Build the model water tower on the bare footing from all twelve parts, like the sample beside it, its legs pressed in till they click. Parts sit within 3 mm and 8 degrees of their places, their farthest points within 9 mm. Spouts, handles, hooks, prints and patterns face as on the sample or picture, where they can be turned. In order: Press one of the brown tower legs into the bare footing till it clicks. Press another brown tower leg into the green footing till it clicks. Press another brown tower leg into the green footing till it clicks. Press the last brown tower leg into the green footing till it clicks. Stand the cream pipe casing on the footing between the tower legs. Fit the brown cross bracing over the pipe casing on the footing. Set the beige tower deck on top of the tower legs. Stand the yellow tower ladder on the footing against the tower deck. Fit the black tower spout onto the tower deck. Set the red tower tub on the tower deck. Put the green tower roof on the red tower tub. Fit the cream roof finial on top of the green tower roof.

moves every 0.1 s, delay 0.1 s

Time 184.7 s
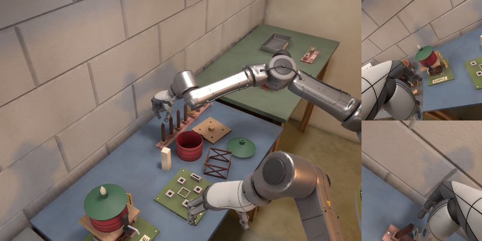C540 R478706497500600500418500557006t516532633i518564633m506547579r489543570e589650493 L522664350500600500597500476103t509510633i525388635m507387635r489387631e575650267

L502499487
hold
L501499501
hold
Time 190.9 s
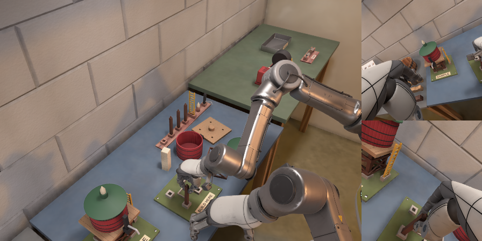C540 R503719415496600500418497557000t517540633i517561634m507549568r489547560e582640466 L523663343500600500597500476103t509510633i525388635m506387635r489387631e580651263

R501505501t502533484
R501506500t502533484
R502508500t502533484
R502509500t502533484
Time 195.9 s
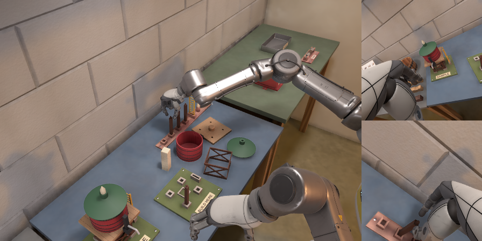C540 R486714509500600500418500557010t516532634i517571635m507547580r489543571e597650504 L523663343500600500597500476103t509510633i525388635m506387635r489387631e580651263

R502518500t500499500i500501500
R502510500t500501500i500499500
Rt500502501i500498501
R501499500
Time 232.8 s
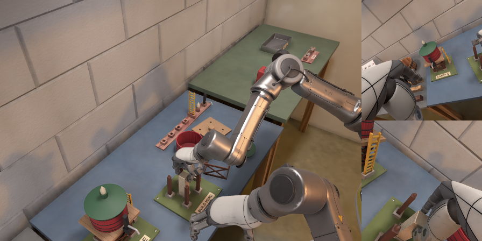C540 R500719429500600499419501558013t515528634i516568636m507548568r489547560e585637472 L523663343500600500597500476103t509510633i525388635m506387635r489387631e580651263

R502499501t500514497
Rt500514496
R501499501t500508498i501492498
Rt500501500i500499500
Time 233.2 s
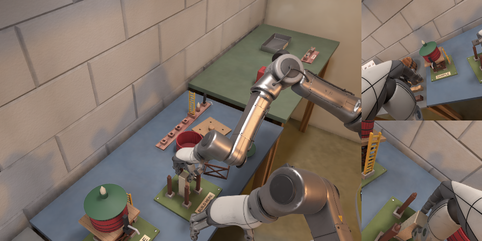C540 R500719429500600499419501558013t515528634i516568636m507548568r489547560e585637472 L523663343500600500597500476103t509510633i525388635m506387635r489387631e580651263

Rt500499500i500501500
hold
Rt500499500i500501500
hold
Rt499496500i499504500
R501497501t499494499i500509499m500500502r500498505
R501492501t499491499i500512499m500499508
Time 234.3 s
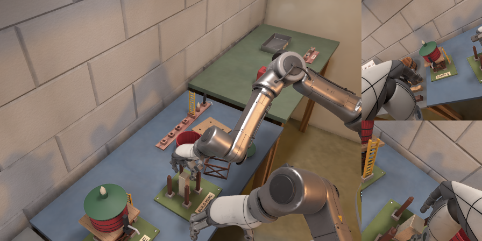C540 R500713429500600499419501558031t513517634i516582635m507548575r489545567e586634472 L523663343500600500597500476103t509510633i525388635m506387635r489387631e580651263

R501488501
hold
hold
hold
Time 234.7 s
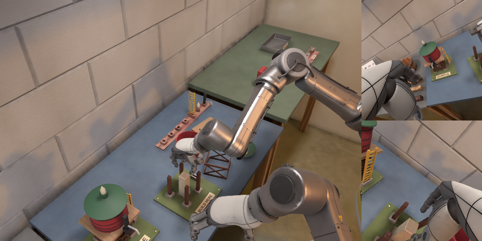C540 R500708429500600499419501558029t513519634i516583635m507547580r489544571e588632472 L523663343500600500597500476103t509510633i525388635m506387635r489387631e580651263

Rt500499501i500503500
Rt498487501i501518498m499505511r500500505
Rt495466497i503536492m498525533r498507525
R501499501t493453487i507549481m499566539r496543548
Rt495458483i508541479m501585520r497581539
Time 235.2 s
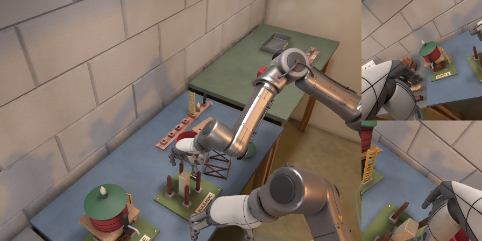C540 R500708429500600499419501558055t511505635i517600633m506552594r489544579e588632472 L523663343500600500597500476103t509510633i525388635m506387635r489387631e580651263

Rt497474484m502570499r501585513
Rt499487490i503510493r502555492
Rm500512494r503522491
Rt500497496i500501499r501511493
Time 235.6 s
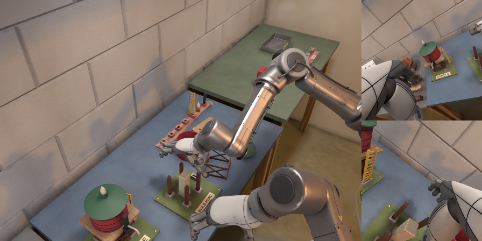C540 R500708429500600499419501558103t506464618i525641613m507639614r488632615e588632472 L523663343500600500597500476103t509510633i525388635m506387635r489387631e580651263

Rt500499499i500499501m500501500r500505498
R506497505500499500500t500503501i500495504m500496504r500497503
R513494511500498500500t501507505i500492508m500493508r500491508
R522493519500495500500t501508508i500490509m500490509r500489510
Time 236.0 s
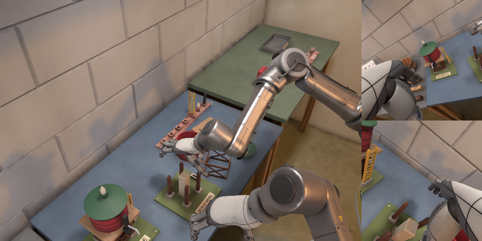C540 R501707430500600499418501558103t506462616i525641613m506641613r489641611e588631473 L523663343500600500597500476103t509510633i525388635m506387635r489387631e580651263

R531495527500492500500t501512509i500489509m500489509r500489509e523489535
R536501533500491500500t501511507i500489509m500489509r500489509e527492541
R538508534500491500500t501511505i500489508m500489508r500489508e528498543
R537515533500491499500i500489507m500489508r500495503
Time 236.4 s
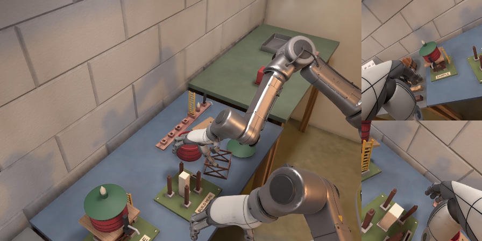C540 R512706440500600500413500549103t507474625i525628625m506629625r489626623e597627486 L523663343500600500597500476103t509510633i525388635m506387635r489387631e580651263

R536519532500491499500i500494503m500495503r500495503
R535521531500491499500t500502500i500496502m500496502
R534521530500491500500t500503501m500498501
R528520524500493500500t499497499i500498501m500497501e521512527
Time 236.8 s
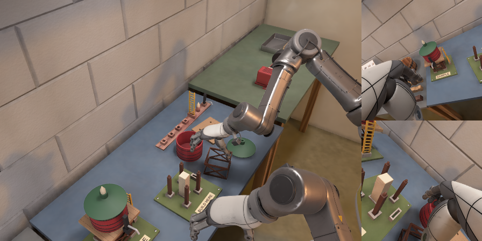C540 R527713453500600500407500537103t508482629i525618631m506619632r489619628e609630504 L523663343500600500597500476103t509510633i525388635m506387635r489387631e580651263

R518518516500496499500t500501500i500500501m500499500
R509511507500498499500t500503501i500501500
R503505502t500509503i500498501m500499501
Rt500501500i500499500m500501500
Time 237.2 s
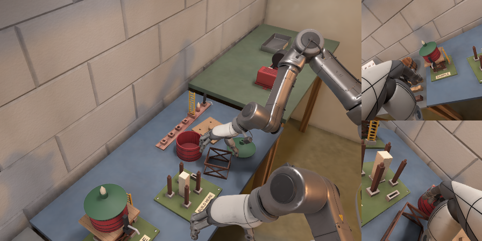C540 R535721460500600500405500530103t508483629i525618632m506617632r489618629e616634513 L523663343500600500597500476103t509510633i525388635m506387635r489387631e580651263

Rt500499500
Rm500501500
Ri500501500
R501499500
R501499499
hold
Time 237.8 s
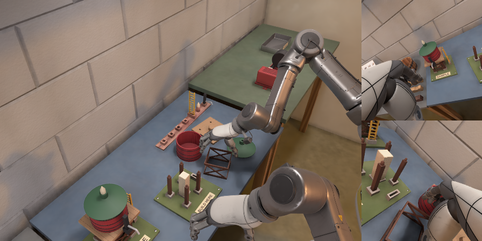C540 R535721460500600500405500530103t508485630i525618632m506618633r489618629e616635513 L523663343500600500597500476103t509510633i525388635m506387635r489387631e580651263

hold
R501500500t500501500i500498501m500499500r500499500
R501507501t500504502i500496502m500496502r500496502
R501514501499500501500t500504501i500497501m500498500
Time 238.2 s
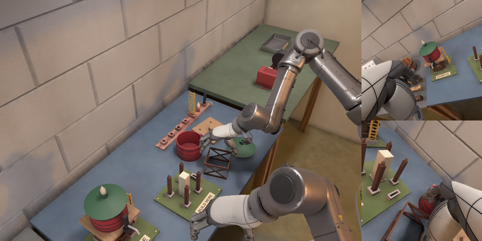C540 R535721460500600500405500530103t508485630i525617633m506617633r489618629e616635513 L523663343500600500597500476103t509510633i525388635m506387635r489387631e580651263

R500517501t500501500i500498501m500499500r500499501
R501515501t500502501i500497501m500497501r500498501
R501509500t501504502i500494501m500494502r500494501
R502504500t501508502i500491501m500490502r500491501
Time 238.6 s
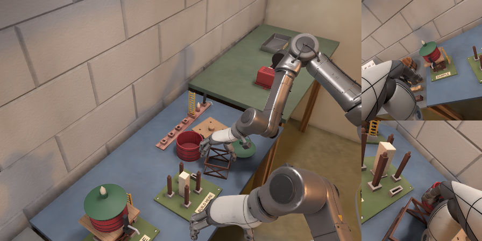C540 R534728460500600500405500530103t509488632i525613635m506614634r489614631e614639514 L523663343500600500597500476103t509510633i525388635m506387635r489387631e580651263

R501500500t501510502m500490501r500495500
Ri500495500m500495500r500496500
Rt500502501i500498501m500501500r500495500
Rt500506501i500496501m500499500r500494500
Rt500512501i500494501m500498500
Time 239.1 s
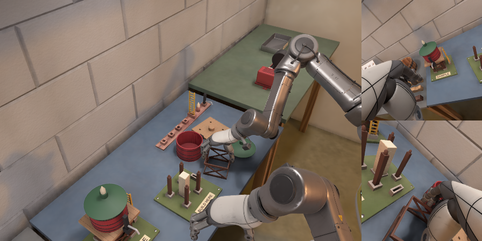C540 R534729460499600500405500530094t509495634i525605635m506606635r489605631e613640514 L523663343500600500597500476103t509510633i525388635m506387635r489387631e580651263

Rt500514501i500493501m500497500r500499500
Rt500513501r500498500
Rt500513501i499493501m500497500
R501498500t500512501
R501489500t500512502
R500478499t500512502e505485495
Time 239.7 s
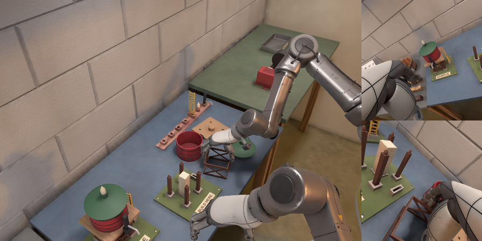C540 R534729460499600500405500530092t510497634i525605635m506605635r489605631e613640514 L523663343500600500597500476103t509510633i525388635m506387635r489387631e580651263

R495465494500501500500t500512502i500493501
R490457490500503500500t500512501
R486453485500504500500t499512501
R483454483500504500500t499512501e493474475
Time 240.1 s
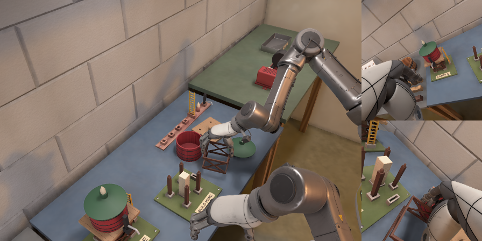C540 R532716458499600499405500532092t510496634i525604635m506605635r489605631e615632511 L523663343500600500597500476103t509510633i525388635m506387635r489387631e580651263

R481455482501505500500t499512501e490475471
R479458480501505500500t499512501e487480469
R474466475500507500500t499512501e480486465
R470475471500508500500t499512502e473491459
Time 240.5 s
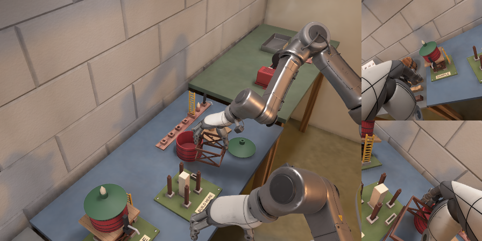C540 R524698450500600500408500539092t510496634i525604635m506605635r489605631e612622500 L523663343500600500597500476103t509510633i525388635m506387635r489387631e580651263

R466485468500509501500t499512502e468498455
R464494466501509501500t499512502e466505453
R464499466501509501500t499513501e466510452
R467501468500508501500t499512501r500497501e469513453
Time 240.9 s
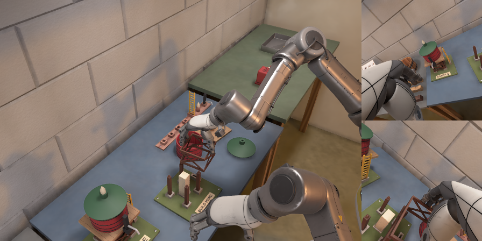C540 R510691437500600499413501550092t510496634i525604635m506605635r489605631e600620482 L523663343500600500597500476103t509510633i525388635m506387635r489387631e580651263

R477506478500506501500t499512501
R488510489t499512501
R496508498500501502500t499512501r500498500
Rt499512501
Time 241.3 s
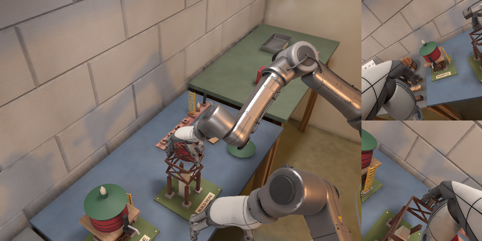C540 R499693427500600500418500557092t510496634i525604635m506605635r489605631e591624468 L523663343500600500597500476103t509510633i525388635m506387635r489387631e580651263

R502500501t499512501
Rt499512501
Rt499512501
Rt499512502
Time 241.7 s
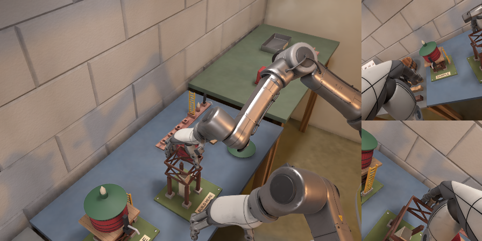C540 R499694427499600500418499557092t510496634i525604635m506605635r489605631e591625468 L523663343500600500597500476103t509510633i525388635m506387635r489387631e580651263

R501499502t499512502
Rt499512502
Rt498512501
R502499501t498512501
Rt498512501
Rt498512501
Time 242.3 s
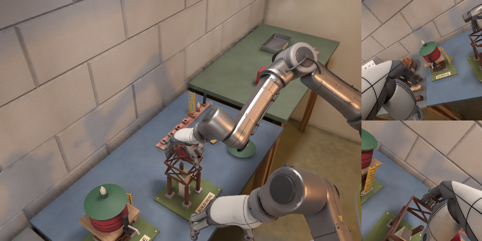C540 R499694427499600500418499557092t510496634i525604635m506605635r489605631e591625468 L523663343500600500597500476103t509510633i525388635m506387635r489387631e580651263

R501500501t498512501
R502502501499501499500t498512501
R502504501t498512501
R502504500t498512501
R502504500t498512501
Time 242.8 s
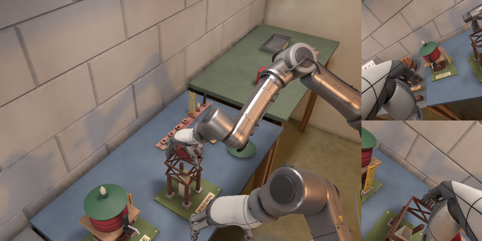C540 R499696427500600499419501558092t510496634i525604635m506605635r489605631e590626468 L523663343500600500597500476103t509510633i525388635m506387635r489387631e580651263

R502505501t498512501
R501505501t498512501
R501505501t498512501
R501505501t498512501
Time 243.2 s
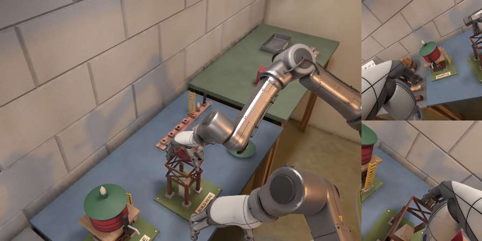C540 R499698427500600499418501558092t510496634i525604635m506605635r489605631e590627468 L523663343500600500597500476103t509510633i525388635m506387635r489387631e580651263

R502505501t498512501r500497501
R502504501t498512502
Rt498512502
Rt498512502r500499500
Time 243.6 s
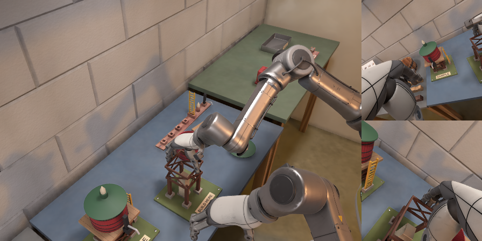C540 R499700427500600499418500558092t510496634i525604635m506605635r489605632e589627469 L523663343500600500597500476103t509510633i525388635m506387635r489387631e580651263

Rt498512501i499494501
Rt498512501
R501506501t498512501r500498500
R501514501t498512501
R501522501t497512501e493510498
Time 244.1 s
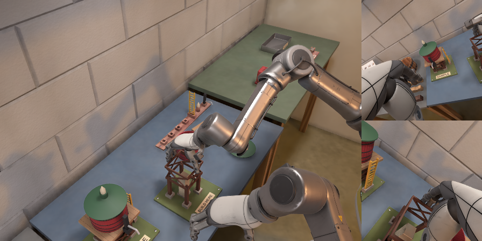C540 R500701427500600499418501558092t510497634i525605635m506605635r489605631e589628469 L523663343500600500597500476103t509510633i525388635m506387635r489387631e580651263

R501525500t497512501
R502526500t497512501i500493501
R502527501t497512501
R501524501t497512501
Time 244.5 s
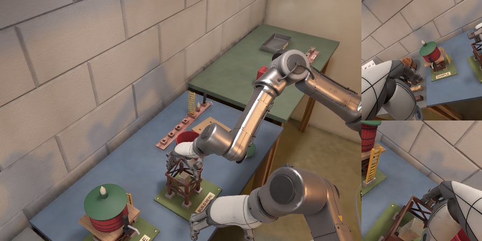C540 R499711427500600499418501558092t510497634i525605635m506605635r489605631e587632469 L523663343500600500597500476103t509510633i525388635m506387635r489387631e580651263

R501521501t497512501
R501515500t497512501
R502511500t497512501r500497501e496506497
R502506501t497512501
